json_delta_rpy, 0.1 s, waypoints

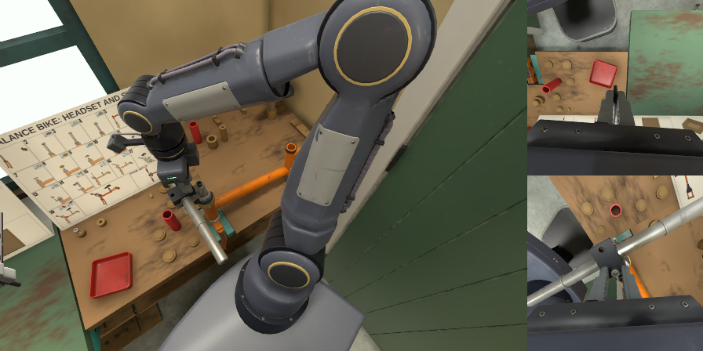R 337 -183 1027, 0 0 -100, 75 -67 0, 20. L 401 140 1081, 0 0 -100, 37 93 0, 5. Base. Camera 16 -55 1512, 34 -43 -83, -78 -62 0

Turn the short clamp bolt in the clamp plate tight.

{"right": {"position": {"x": 0.0, "y": 0.0, "z": -0.2}, "rotation": {"roll": 0.1, "pitch": 0.1, "yaw": 26.4}}, "left": {"position": {"x": -0.2, "y": 0.3, "z": 0.2}, "rotation": {"roll": 0.0, "pitch": -0.1, "yaw": -0.4}, "grip": 0.00}, "base": {"forward": -0.3, "left": -0.1, "turn_left": 0.0}}
